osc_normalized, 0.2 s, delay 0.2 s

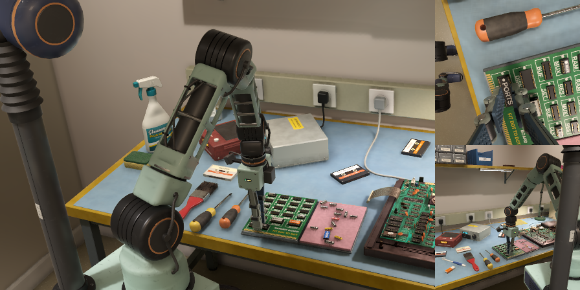R 482 88 862, 0 0 -100, 96 27 0, 14. Base. Camera -585 -769 1815, 65 60 -46, 63 -77 -10

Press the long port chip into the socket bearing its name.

[0.000, 0.000, 0.000, 0.000, 0.000, 0.000, 0.57, 0.000, 0.000, 0.000]
